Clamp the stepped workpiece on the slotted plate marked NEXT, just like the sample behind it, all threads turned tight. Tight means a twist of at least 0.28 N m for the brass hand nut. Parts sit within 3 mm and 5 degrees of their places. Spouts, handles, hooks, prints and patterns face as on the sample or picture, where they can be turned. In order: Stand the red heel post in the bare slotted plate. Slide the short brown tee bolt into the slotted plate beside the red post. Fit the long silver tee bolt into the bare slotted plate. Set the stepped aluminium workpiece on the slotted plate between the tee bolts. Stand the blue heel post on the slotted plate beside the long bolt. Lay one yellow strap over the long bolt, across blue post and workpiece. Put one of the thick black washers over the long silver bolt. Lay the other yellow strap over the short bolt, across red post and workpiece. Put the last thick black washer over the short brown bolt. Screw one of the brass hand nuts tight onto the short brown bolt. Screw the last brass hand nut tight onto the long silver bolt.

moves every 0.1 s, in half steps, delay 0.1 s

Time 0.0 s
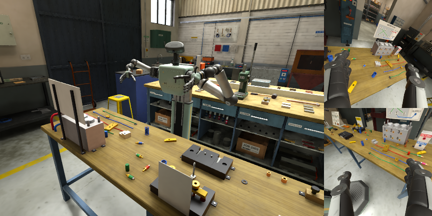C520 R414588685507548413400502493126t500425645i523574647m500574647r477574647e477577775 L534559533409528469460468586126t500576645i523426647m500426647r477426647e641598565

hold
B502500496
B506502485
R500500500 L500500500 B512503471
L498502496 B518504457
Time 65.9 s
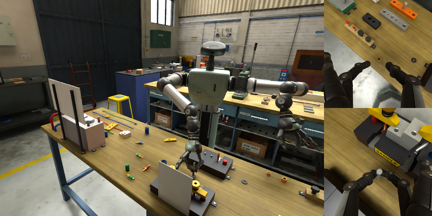C520 R546651427498580440400493494003t500490644i523594636m500510646r477592638e505561524 L666615429499582442400500502035t500527645i523398629m500474646r477398629e724561514

R500494504i500493504r500494504
R500480504i500494504r500495503
R501462508i500494503r500495503
R510444524i500494503r500498501
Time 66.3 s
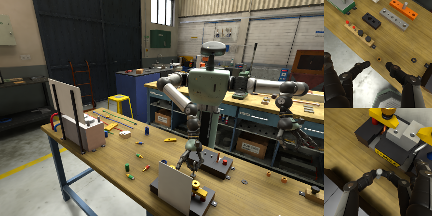C520 R546649427498580440400493494003t500490644i523585641m500510646r477585642e505560524 L666615429499582442400500502035t500527645i523398629m500474646r477398629e724561514

R518434544500498500500i500494503r500498501
R529440566
R535452581500498500500
R540460587500496500500
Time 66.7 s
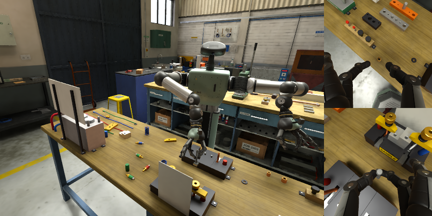C520 R552636438499580440400493493003t500490644i523579644m500510646r477583643e501551527 L666615429499582442400500502035t500527645i523398629m500474646r477398629e724561514

R540464587
R541474589500498500500e501468508
R542484593500496500500
R545494594
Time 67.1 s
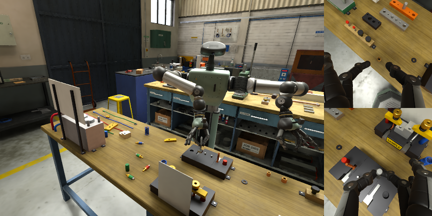C520 R561630457500580439401493490003t500490644i523578645m500510646r477583643e498544530 L666615429499582442400500502035t500527645i523398629m500474646r477398629e724561514

R545502594500498500500
R542510593501496502500
R541518591
R535526574502498499500
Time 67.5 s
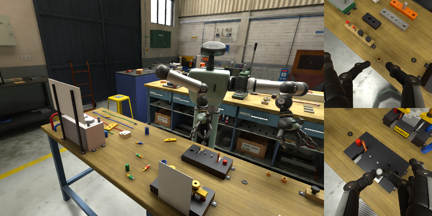C520 R570631477501580440401492488003t500490644i523578645m500510646r477583643e503541529 L666615429499582442400500502035t500527645i523398629m500474646r477398629e724561514

R525534557
R514536533
R506530515
R500522506
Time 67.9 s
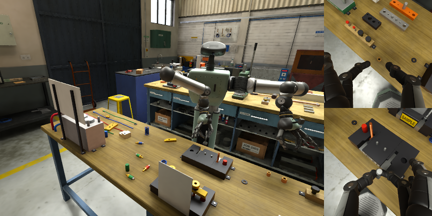C520 R575638488502580440401493487003t500490644i523578645m500510646r477583643e510544525 L666615429499582442400500502035t500527645i523398629m500474646r477398629e724561514

R500514504
R500508504
R499504503
hold
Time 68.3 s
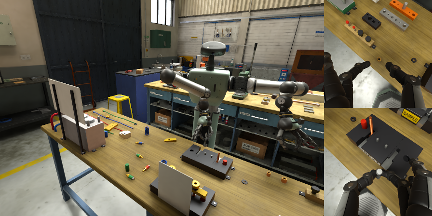C520 R575642488502580440401493487003t500490644i523578645m500510646r477583643e511546524 L666615429499582442400500502035t500527645i523398629m500474646r477398629e724561514

hold
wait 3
R500500504
hold
hold
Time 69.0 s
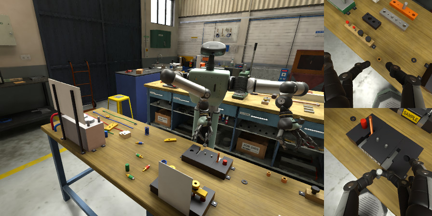C520 R575642488502580440401493487003t500490644i523578645m500510646r477583643e511547524 L666615429499582442400500502035t500527645i523398629m500474646r477398629e724561514

hold
R490504491500502500500
R479510480500504500500
R476510477500504500500
R478508477e485502506
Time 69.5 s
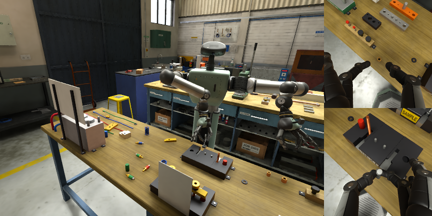C520 R573643486501580441401493489003t500490644i523578645m500510646r477583643e509548524 L666615429499582442400500502035t500527645i523398629m500474646r477398629e724561514

R479506476e481504508
R479506476
R485510484
R491512493
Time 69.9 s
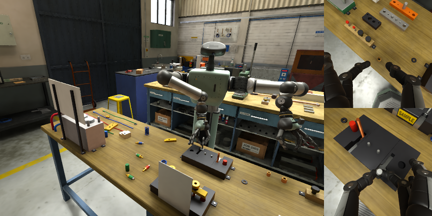C520 R569646480500580441401493489003t500490644i523578645m500510646r477583643e505549526 L666615429499582442400500502035t500527645i523398629m500474646r477398629e724562514

R496506500
hold
hold
R498502501
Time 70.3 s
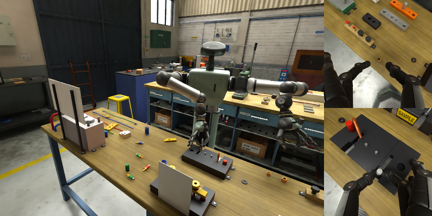C520 R568647479501580440401493489003t500490644i523578645m500510646r477583643e503551526 L666615429499582442400500502035t500527645i523398629m500474646r477398629e724561514

hold
R496498500498500501500
R494496496
R492496490496498502500
R489496489496500502500
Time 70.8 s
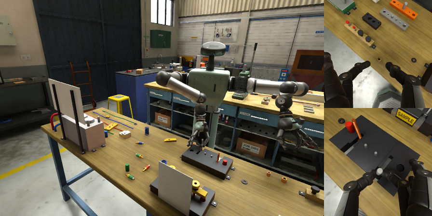C520 R567647478500580440401493489003t500490644i523578645m500510646r477583643e503551526 L666615429499582442400500502035t500527645i523398629m500474646r477398629e724561514

R489498489497500503500
R489498489495500504500
R489498489495500504500
R490496491494500502500
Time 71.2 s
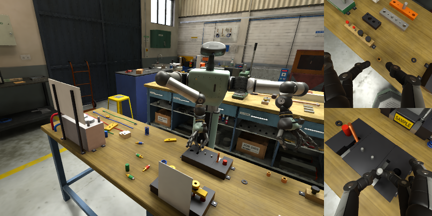C520 R565647475499578438401490489003t500490644i523578645m500510646r477583643e502551527 L666615429499582442400500502035t500527645i523398629m500474646r477398629e724561514

R494496496496500502500
hold
hold
R494498496498500501500
